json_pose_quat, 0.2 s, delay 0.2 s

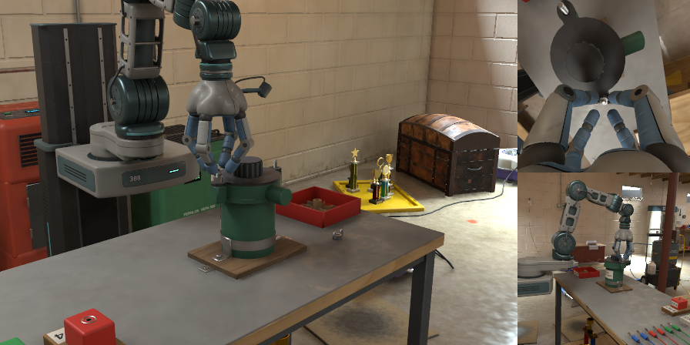R 564 -44 207, 0 0 -100, 48 -88 0, 28, tips 0 -25 155, 24 0 156, 0 22 156, -24 0 156. Base. Camera 1438 -670 486, -74 62 -27, 64 77 0
{"arm": {"position": [0.564, -0.044, 0.207], "rotation": [0.001, -0.969, -0.247, -0.001], "gripper": 0.028, "thumb": [0.000, -0.025, 0.155], "index": [0.024, 0.000, 0.156], "middle": [0.000, 0.022, 0.156], "ring": [-0.024, 0.000, 0.156]}, "base": [0.000, 0.000, 0.000]}

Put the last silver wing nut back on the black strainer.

{"arm": {"position": [0.578, 0.026, 0.236], "rotation": [0.001, -0.920, -0.392, -0.002], "gripper": 0.043, "thumb": [0.000, -0.031, 0.156], "index": [0.030, 0.000, 0.157], "middle": [0.000, 0.031, 0.158], "ring": [-0.031, 0.000, 0.157]}}
